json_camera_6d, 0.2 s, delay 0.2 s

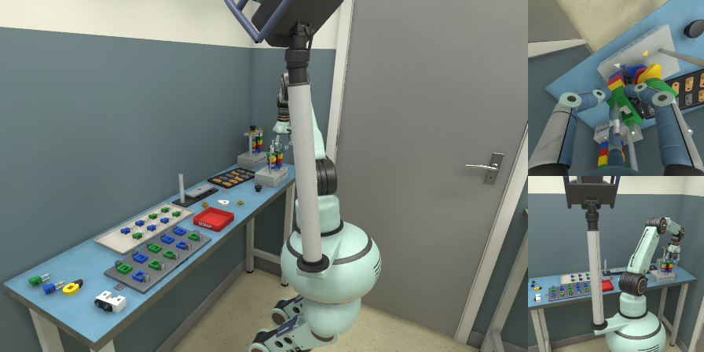R 87 -136 1569, -6 93 37, -100 -5 -4, 25, tips 0 -16 145, 20 10 147, -21 9 147. Base. Camera 597, 3 -93 -36
{"arm": {"position": [0.087, -0.136, 1.569], "rotation": [0.018, 0.368, -0.930, -0.998, -0.045, -0.038], "gripper": 0.025, "thumb": [0.000, -0.016, 0.145], "index": [0.020, 0.010, 0.147], "middle": [-0.021, 0.009, 0.147]}, "base": [0.000, 0.000, 0.000]}

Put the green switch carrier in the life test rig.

{"arm": {"position": [0.087, -0.140, 1.567], "rotation": [0.018, 0.368, -0.930, -0.998, -0.045, -0.038], "gripper": 0.043, "thumb": [0.000, -0.028, 0.146], "index": [0.026, 0.014, 0.147], "middle": [-0.027, 0.015, 0.147]}, "base": [0.000, 0.000, 0.000]}
